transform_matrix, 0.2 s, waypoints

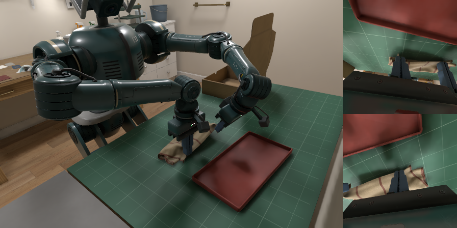R 446 -53 27, -1 0 -100, -13 -99 0, 2. L 476 84 48, -52 5 -85, -10 -100 1, 2. Base. Camera 791 -479 468, -60 63 -49, 75 66 -6
right matrix: 0.991 -0.134 -0.009 0.446 -0.134 -0.991 0.004 -0.053 -0.010 -0.002 -1.000 0.027; gripper: 0.002
left matrix: 0.849 -0.098 -0.519 0.476 -0.087 -0.995 0.046 0.084 -0.521 0.006 -0.853 0.048; gripper: 0.002
base: 0.000 0.000 0.000

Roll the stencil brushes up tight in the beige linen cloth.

right matrix: 0.990 -0.140 -0.009 0.426 -0.140 -0.990 -0.001 -0.053 -0.009 0.002 -1.000 0.075; gripper: 0.000
left matrix: 0.892 -0.091 -0.442 0.441 -0.086 -0.996 0.031 0.087 -0.443 0.010 -0.897 0.099; gripper: 0.000
base: 0.001 0.000 0.000
